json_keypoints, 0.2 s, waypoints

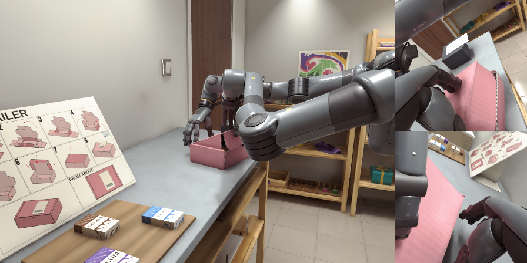R 692 -101 916, -14 7 -99, 26 96 3, 96, tips 17 -13 122, 29 104 124, 6 107 125, -18 107 121. L 555 -97 978, 1 -4 -100, -42 91 -4, 96, tips 17 13 122, 29 -108 122, 6 -106 125, -18 -107 121. Base. Camera 171 939 1240, 45 -86 -24, -89 -46 -1
{"right": {"points": [709.3, -109.0, 1035.0, 677.2, -156.9, 914.8, 707.6, -44.9, 918.1], "thumb": [17.0, -13.2, 121.7], "index": [28.8, 103.9, 124.2], "middle": [5.6, 106.8, 124.7], "ring": [-18.0, 107.3, 121.1]}, "left": {"points": [553.5, -92.8, 1097.8, 530.3, -44.5, 975.7, 579.0, -149.7, 980.0], "thumb": [17.1, 12.8, 121.9], "index": [29.3, -108.3, 122.4], "middle": [5.6, -105.9, 124.6], "ring": [-18.0, -106.9, 121.2]}, "base": [0.0, 0.0, 0.000]}

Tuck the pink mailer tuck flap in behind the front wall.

{"right": {"points": [708.5, -111.9, 1033.8, 676.0, -159.4, 913.6, 707.3, -47.8, 916.9], "thumb": [16.8, -13.4, 121.6], "index": [28.9, 106.2, 123.1], "middle": [5.6, 107.0, 124.6], "ring": [-18.0, 106.6, 121.1]}, "left": {"points": [546.9, -93.9, 1095.6, 528.8, -46.8, 974.2, 573.7, -144.0, 977.1], "thumb": [16.5, 13.0, 122.0], "index": [28.8, -100.6, 124.6], "middle": [5.6, -107.5, 124.8], "ring": [-18.4, -106.3, 121.3]}, "base": [0.0, 0.0, 0.001]}
